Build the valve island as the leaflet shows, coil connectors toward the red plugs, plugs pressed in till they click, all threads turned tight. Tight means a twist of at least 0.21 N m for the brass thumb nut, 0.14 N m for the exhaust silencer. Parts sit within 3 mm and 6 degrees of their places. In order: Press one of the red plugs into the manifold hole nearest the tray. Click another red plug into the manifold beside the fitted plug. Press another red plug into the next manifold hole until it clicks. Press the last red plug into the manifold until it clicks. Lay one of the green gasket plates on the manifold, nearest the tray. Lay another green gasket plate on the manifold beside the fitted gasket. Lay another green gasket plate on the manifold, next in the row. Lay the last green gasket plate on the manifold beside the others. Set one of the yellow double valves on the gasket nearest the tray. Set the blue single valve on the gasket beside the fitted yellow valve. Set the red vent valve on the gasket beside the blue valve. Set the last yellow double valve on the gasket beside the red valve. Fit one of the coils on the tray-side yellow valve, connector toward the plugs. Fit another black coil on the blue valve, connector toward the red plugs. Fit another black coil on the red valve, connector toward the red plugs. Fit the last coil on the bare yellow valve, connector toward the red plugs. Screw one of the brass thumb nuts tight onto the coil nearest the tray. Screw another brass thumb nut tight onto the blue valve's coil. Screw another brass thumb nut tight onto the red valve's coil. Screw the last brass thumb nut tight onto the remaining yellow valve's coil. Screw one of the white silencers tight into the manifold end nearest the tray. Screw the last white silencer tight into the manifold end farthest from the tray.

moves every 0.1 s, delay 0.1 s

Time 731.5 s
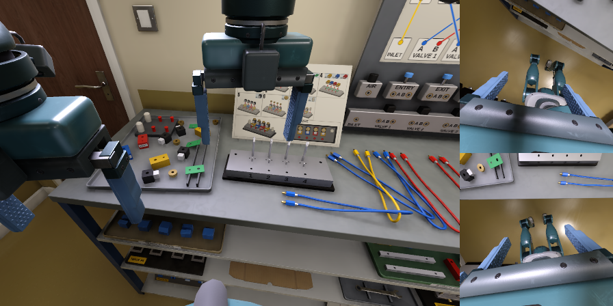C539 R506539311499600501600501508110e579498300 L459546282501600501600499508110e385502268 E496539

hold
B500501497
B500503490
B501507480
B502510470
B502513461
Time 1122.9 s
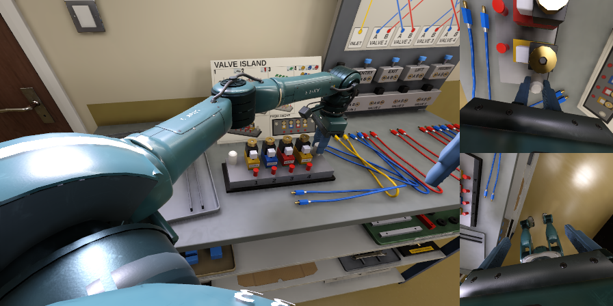C540 R566539277500600501570501428110e605497214 L571596374501600501507499600025e501543342 E546540

L500500500500555500500
L500500500500555500500
L500500500500555500500
L501500500500555500500
L501500500500555500500
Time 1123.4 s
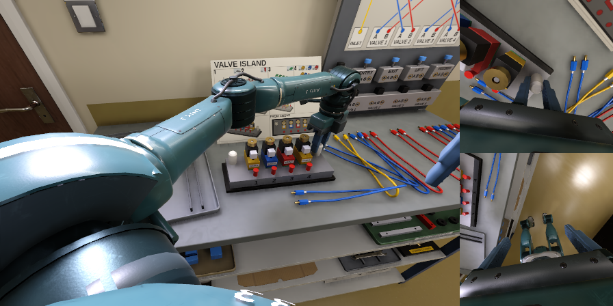C540 R566539277500600501570501428110e605497214 L571596374501600501589499545025e501543342 E546540

L500500500500555500500
L500500500500555500500
L500500500500555500500
L500500500500555500500
L500500500500552500500
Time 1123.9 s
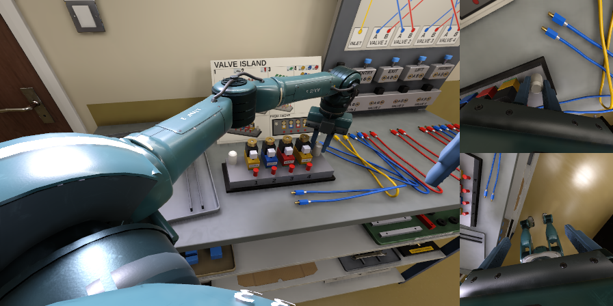C540 R566539277500600501570501428110e605497214 L571596374501600501584500447025e501542342 E546540

L500500500500532500500
L500500500500511500500
hold
hold
L500500500500500500510
L500500500500500500509
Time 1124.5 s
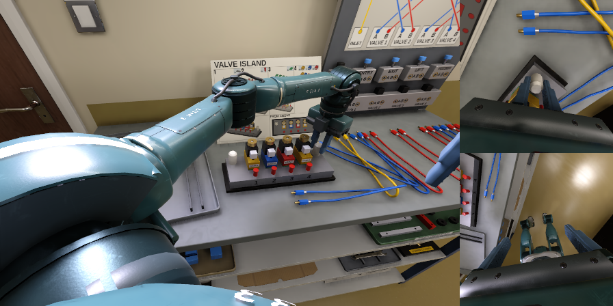C540 R566539277500600501570501428110e604497214 L571596374501600501558500418025e501542342 E546540

hold
hold
L500500500500496500500
L500500500500477500500
L500500500500457500500
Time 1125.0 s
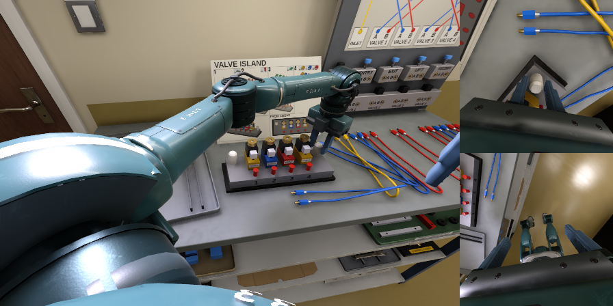C540 R566539277500600501570501428110e604497214 L571596374501600501560500420034e501542342 E546540

L500501500500447500500
L500501500500445499500
L500500500500445499500
L500500500500446500500
L500500500500446500500
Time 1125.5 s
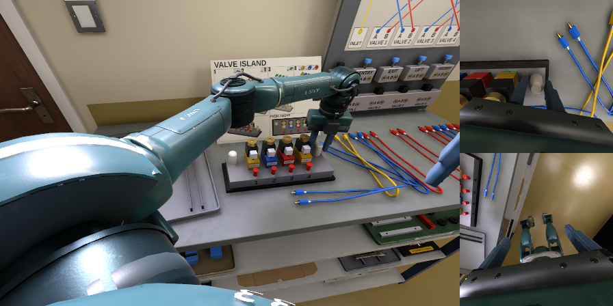C540 R566539277500600501570501428110e605497214 L571596374502600501600498500034e501543343 E546540

L500500500500445500500
L500500500500445500500
L500500500500446500500
L500500500500445500500
L500500500500445500500
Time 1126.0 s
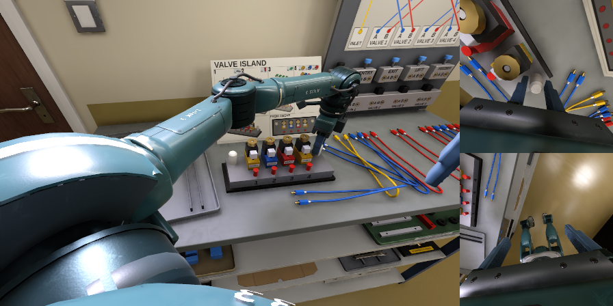C540 R566539277500600501570501428110e605497214 L571596374501600501552498585034e501543342 E546540

L500500500500445500500
L500500500500446500500
L500500500500446500500
L500500500500445500500
L500500500500445500500
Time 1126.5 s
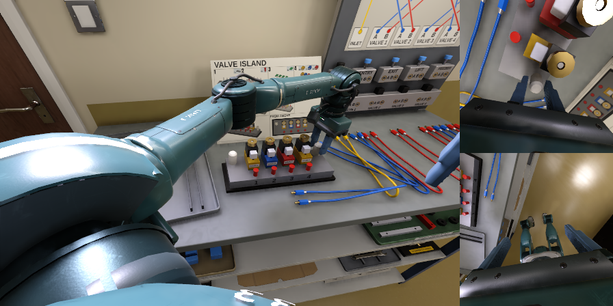C540 R566539277500600501570501428110e604497214 L571596374501600501454500589034e501543342 E546540

L500500500500445500500
L500500500500445500500
L500500500500445500500
L500500500500445500500
L500500500500445500500
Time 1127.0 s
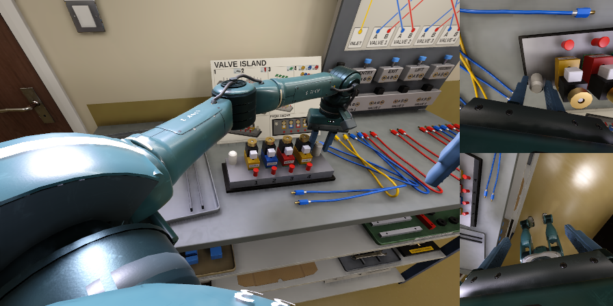C540 R566539277500600501570501428110e604497214 L571596374501600501400501506034e501543342 E546540

L500500500500446500500
L500500500500449500500
L500500500500468500500
L500500500500489500485
hold
